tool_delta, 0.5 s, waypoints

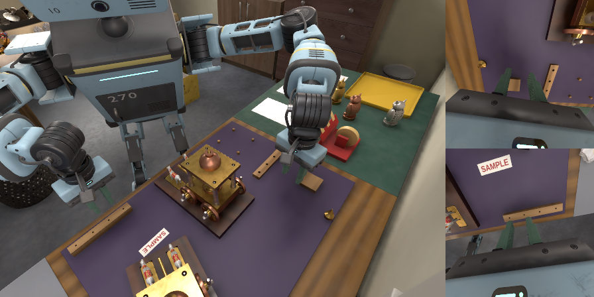R -322 516 335, 1 100 1, -65 2 -76, 26. L 172 507 412, 0 100 0, -65 0 76, 35. Base. Camera 1399, -2 70 71, 100 3 0

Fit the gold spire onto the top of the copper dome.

R500500500500500500500 L480444511500500500503
